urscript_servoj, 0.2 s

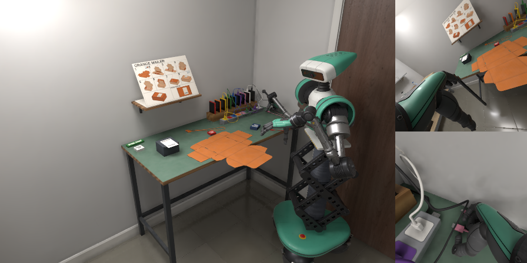R joints 9 16 63 100 -22 -87 80, 203 -729 860, 33 -25 -91, -75 -65 -9, 22, tips 17 20 107, 17 71 108, 6 44 74, -10 40 66, -21 39 59. L joints 7 48 45 132 85 -96 -6, 370 342 1129, 24 -13 -96, -84 46 -27, 96, tips 15 12 123, 21 -106 124, 4 -106 125, -13 -107 122, -28 -104 102. Torso joints 272. Base. Camera 659 1635 1763, 7 -91 -42, -100 -6 -4
servoj([0.1611, 0.2817, 1.1071, 1.7523, -0.3817, -1.5237, 1.3955]) # right
rq_move(196) # right
set_thumb([0.017, 0.020, 0.107]) # right
set_index([0.017, 0.071, 0.108]) # right
set_middle([0.006, 0.044, 0.074]) # right
set_ring([-0.010, 0.040, 0.066]) # right
set_little([-0.021, 0.039, 0.059]) # right
servoj([0.1285, 0.8337, 0.7784, 2.3064, 1.4851, -1.6830, -0.1096]) # left
rq_move(0) # left
set_thumb([0.015, 0.012, 0.123]) # left
set_index([0.021, -0.106, 0.124]) # left
set_middle([0.004, -0.106, 0.125]) # left
set_ring([-0.013, -0.107, 0.122]) # left
set_little([-0.028, -0.104, 0.102]) # left
set_torso([0.272])
set_base([0.000, 0.000, 0.0000])

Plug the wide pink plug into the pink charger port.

servoj([0.1530, 0.2742, 1.0925, 1.7394, -0.4054, -1.4989, 1.4129]) # right
rq_move(205) # right
set_thumb([0.016, 0.022, 0.106]) # right
set_index([0.017, 0.069, 0.108]) # right
set_little([-0.021, 0.040, 0.058]) # right
set_base([0.000, 0.000, 0.0001])
